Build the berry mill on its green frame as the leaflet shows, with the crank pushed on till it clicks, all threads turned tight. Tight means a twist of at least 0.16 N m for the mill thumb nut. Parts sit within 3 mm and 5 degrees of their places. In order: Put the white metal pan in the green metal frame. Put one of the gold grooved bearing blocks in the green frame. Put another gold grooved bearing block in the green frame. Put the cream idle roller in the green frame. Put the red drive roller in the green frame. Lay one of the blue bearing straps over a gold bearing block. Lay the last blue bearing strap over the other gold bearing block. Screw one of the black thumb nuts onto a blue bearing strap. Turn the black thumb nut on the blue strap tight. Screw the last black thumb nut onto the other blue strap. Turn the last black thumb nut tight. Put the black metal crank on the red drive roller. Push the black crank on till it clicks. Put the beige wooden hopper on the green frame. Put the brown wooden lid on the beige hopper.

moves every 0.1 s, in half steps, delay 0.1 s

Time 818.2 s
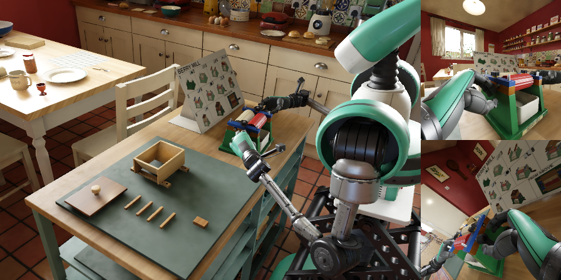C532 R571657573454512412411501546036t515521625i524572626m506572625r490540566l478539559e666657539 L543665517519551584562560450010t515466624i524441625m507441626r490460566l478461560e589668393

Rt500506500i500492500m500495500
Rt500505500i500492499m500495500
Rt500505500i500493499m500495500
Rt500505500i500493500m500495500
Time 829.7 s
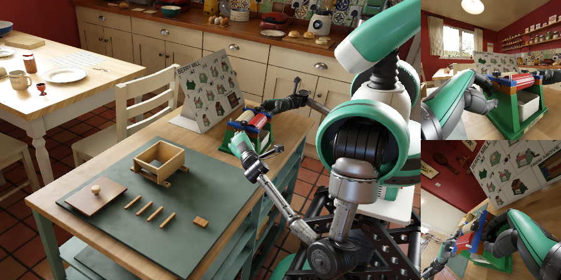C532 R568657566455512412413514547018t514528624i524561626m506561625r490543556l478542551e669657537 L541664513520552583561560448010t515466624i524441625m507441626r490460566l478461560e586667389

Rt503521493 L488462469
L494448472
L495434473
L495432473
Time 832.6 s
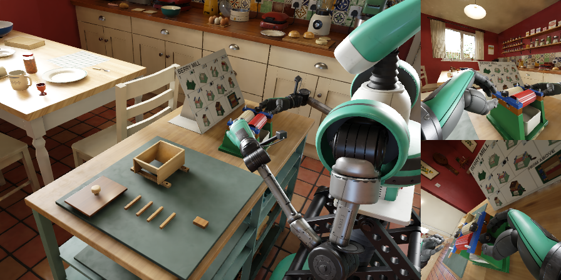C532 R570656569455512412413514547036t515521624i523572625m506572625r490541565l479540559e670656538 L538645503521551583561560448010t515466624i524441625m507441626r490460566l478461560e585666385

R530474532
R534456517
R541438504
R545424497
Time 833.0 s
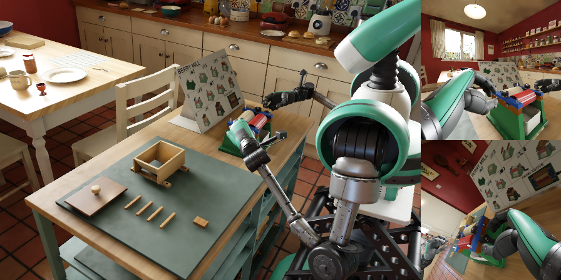C532 R577650575455512412413514547036t515521624i523572625m506572625r490540566l478539559e672653542 L538645503521551583561560448010t515466624i524441625m507441626r490460566l478461560e585666385

R545422494
R538434495
R527456495
R514476497
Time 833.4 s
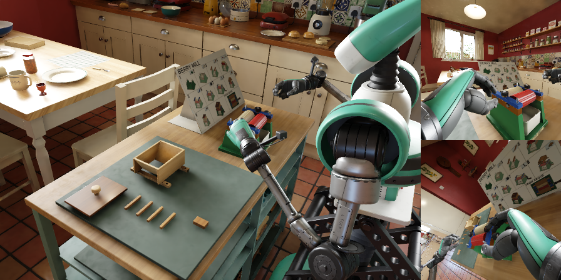C532 R586634574455512412413514547036t515521624i523572625m506572625r490540566l478539559e679650542 L538645503521551583561560448010t515466624i524441625m507441626r490460566l478461560e585666385

hold
hold
hold
R500498500e487510496
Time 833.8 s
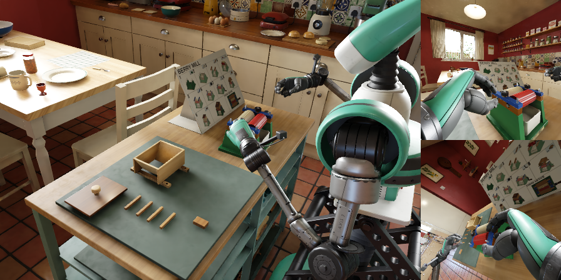C532 R587633574455512412413514547036t515521624i523572625m506572625r490540566l478539559e679650542 L538645503521551583561560448010t515466624i524441625m507441626r490460566l478461560e585666385

Re463528486
Re443542478
Re430544477 L500500500
Re426538478
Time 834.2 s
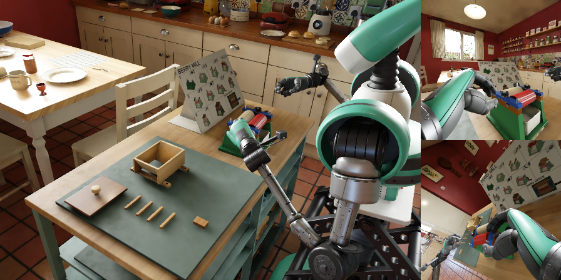C532 R587633574455512412413514547036t515521624i523572625m506572625r490540566l478539559e673655539 L538645503521552583561560448010t515466624i524441625m507441626r490460566l478461560e585665385

R499500499e423532478
Re445520485
hold
hold
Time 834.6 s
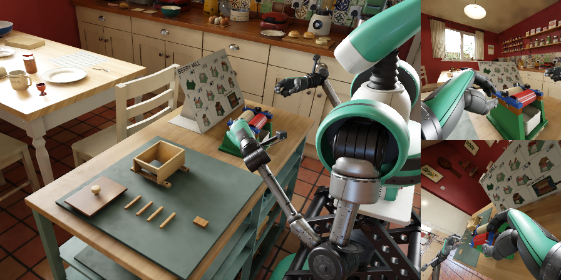C532 R586633574455512412413514547036t515521624i523572625m506572625r490540566l478539559e659661535 L538645503521551583561560448010t515466624i524441625m507441626r490460566l478461560e585666385

hold
L499494510499496501500t500505500i500495500m500494500
L496486524496494504500t500510500i500490500m500490500
L495472545492488509500
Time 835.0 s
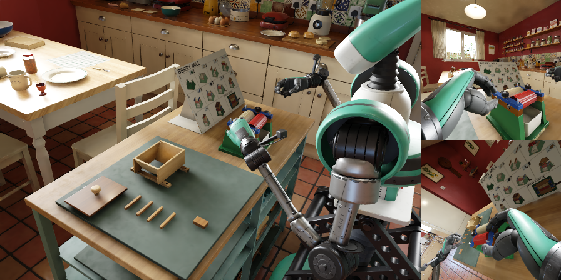C532 R586633574455512412413514547036t515521624i523572625m506572625r490540566l478539559e658661535 L538644504519552583561560448015t515468624i524438625m507438626r490460566l478461560e585666386

L494460564489482511500e495518593
L495452574487478516500e483510598
L497454575486476517500e478502596
L504466571485474519500e487498588
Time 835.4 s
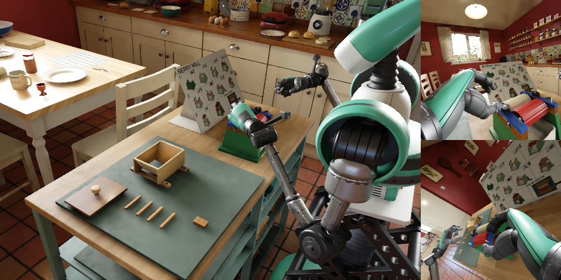C532 R586633574455512412413514547036t515521624i523572625m506572625r490540566l478539559e658661535 L536636520502561579561562451030t515475624i524431625m507431626r490460566l478461560e583669408

L512482565485472519500e494496575
L522492555483472520500e508494561
L532494542483472520500e519494552
L544494526485472521500e526494539
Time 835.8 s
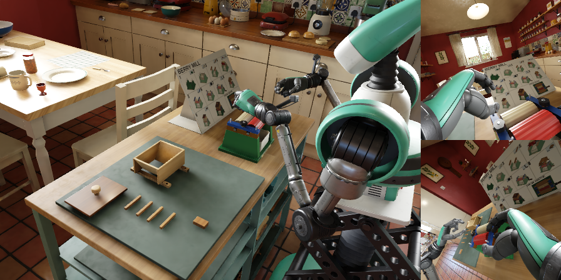C532 R586633574455512412413514547036t515521624i523572625m506572625r490540566l478539559e658661535 L539634531481568571561564454030t515476624i524431625m507431626r490460566l478461560e583669420

L555496512485472521500e520496528
L566496498483472520500e507496518
L573496485485472519500e492496514
L572498478486476517500e478494514
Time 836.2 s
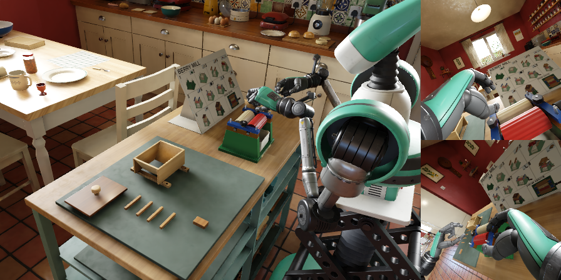C532 R587633574455512412413514547036t515521624i523572625m506572625r490540566l478539559e658661535 L551633532458571557560569459030t515476624i524431625m507431626r490460566l478461560e587667426

L563500475487482513500e468494516
L546510481490486510500e466494512
L532524487493490507500e466494506
L525548491493494504500e459496493
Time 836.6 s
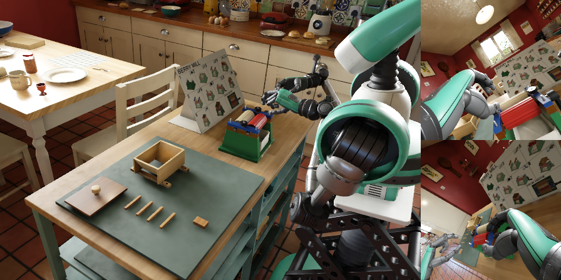C532 R587633574455512412413514547036t515521624i523572625m506572625r490540566l478539559e658661535 L562634528444569546558572461030t515476624i524431625m507431626r490460566l478461560e581666429

L523574491494496503500e467500479
L517594494496496501500e485506466
L514602497497496503500e500508463
L513598498e505508469
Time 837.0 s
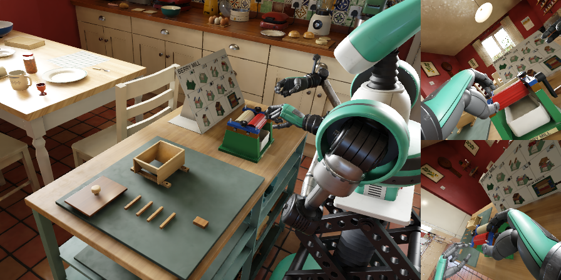C532 R586633574455512412413514547036t515521624i523572625m506572625r490540566l478539559e658661535 L566650525441569541557572461030t515476624i524431625m507431626r490460566l478461560e575666425

L510588498499498501500e505506474
L507564499e504504484
L504540499
L501518499497500500500
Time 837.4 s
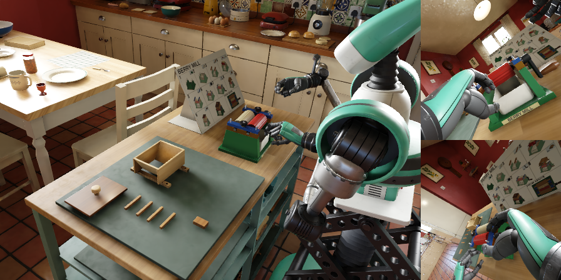C532 R586633574455512412413514547036t515521624i523572625m506572625r490540566l478539559e658661535 L567667525439569540557573462030t515476624i524431625m507431626r490460566l478461560e576668420

hold
hold
hold
hold
L494508503
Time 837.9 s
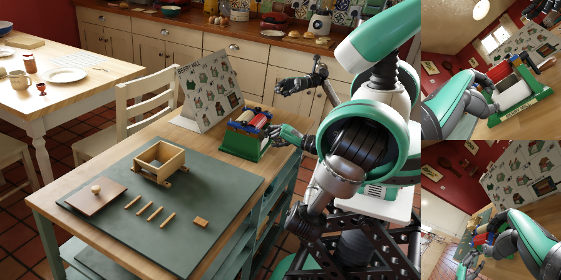C532 R587633574455512412413514547036t515521624i523572625m506572625r490540566l478539559e658661535 L567668524439569539557572461030t515476624i524431625m507431626r490460566l478461560e576668419

L487518507
L485524510
L485524510499500501500
L486524506
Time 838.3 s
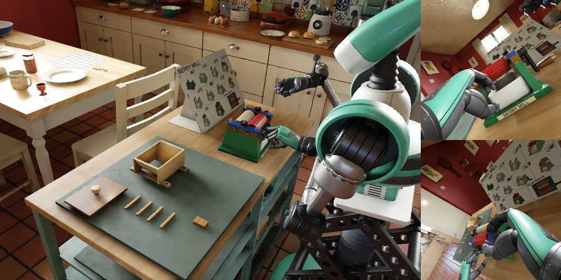C532 R586633574455512412413514547036t515521624i523572625m506572625r490540566l478539559e658661535 L565673526439569539557572461030t515476624i524431625m507431626r490460566l478461560e575668420

L489522503
L493518501
L494516500
L496508496i500502500
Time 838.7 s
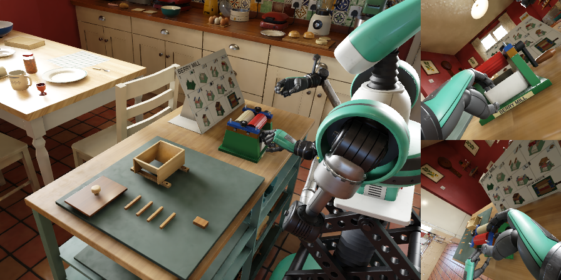C532 R586633574455512412413514547036t515521624i523572625m506572625r490540566l478539559e658661535 L563676527439569539557572460031t515476624i524429625m507431626r490460566l478461560e575668419

L497502494
L499500493
L499500493
L499498493
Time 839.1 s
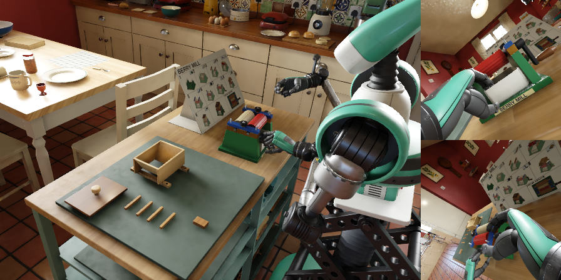C532 R587633574455512412413514547036t515521624i523572625m506572625r490540566l478539559e658661535 L562677525439569539557572460030t515476624i524431626m507431626r490460566l478461560e575668418

L500498494
L500500494
L500500494
hold
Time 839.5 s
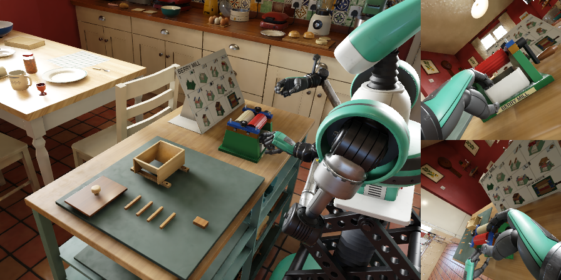C532 R587633574455512412413514547036t515521624i523572625m506572625r490540566l478539559e658661535 L562677524439569539557572460030t515476624i524431626m507431626r490460566l478461560e574668417

hold
hold
L500494503
L501486504
L506480506
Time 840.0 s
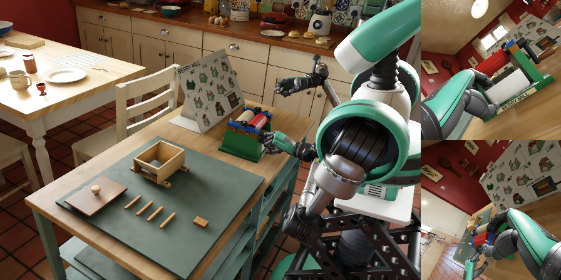C532 R586633574455512412413514547036t515521624i523572625m506572625r490540566l478539559e658661535 L562676525439569539557572460030t515476624i524431626m507431626r490460566l478461560e574668417

L511478506500498500500
L521484507500496500500e512498523
L530492507500492500500
L534496508500490500500
